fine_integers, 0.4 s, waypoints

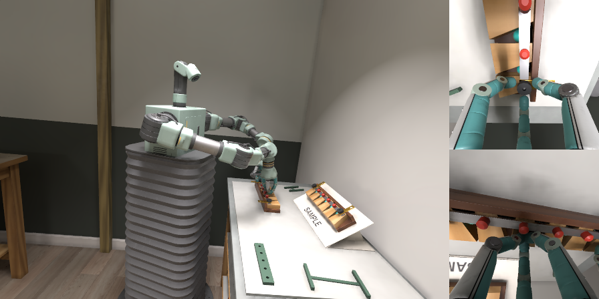R 460 258 61, 13 15 -98, -4 99 15, 0, tips 0 -5 145, 4 4 146, -5 3 146. L 380 409 71, 1 0 -100, -64 -77 0, 32, tips 0 24 147, 22 -12 147, -21 -12 146. Base. Camera 613 -1028 547, -31 93 -21, 94 34 9
45996,25781,6095,-483,29954,2275,0,0,-470,14473,435,389,14553,-546,335,14647,37986,40930,7117,-29571,10597,-101,3247,0,2410,14657,2153,-1170,14683,-2088,-1202,14633,0,0,0

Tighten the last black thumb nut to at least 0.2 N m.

46007,25727,5149,-454,29994,2222,4218,0,2102,12610,-2836,-1699,11372,2875,-1634,11316,38031,41004,7108,-30699,-6712,-51,3255,0,2391,14658,2121,-1198,14690,-2045,-1213,14629,0,3,-2
